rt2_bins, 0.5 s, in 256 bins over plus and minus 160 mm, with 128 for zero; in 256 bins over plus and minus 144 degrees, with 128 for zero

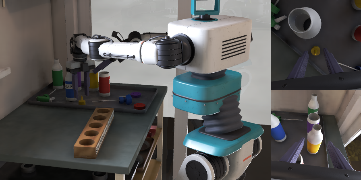R 722 -29 124, 70 31 -65, 40 -91 0, 74. L 632 164 56, 0 0 -100, -12 -99 0, 48. Base. Camera -858 1357 701, 66 -69 -31, -72 -69 0

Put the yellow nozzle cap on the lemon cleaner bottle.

0 153 140 105 128 128 128 108 128 128 100 128 128 128 159 128 128 128
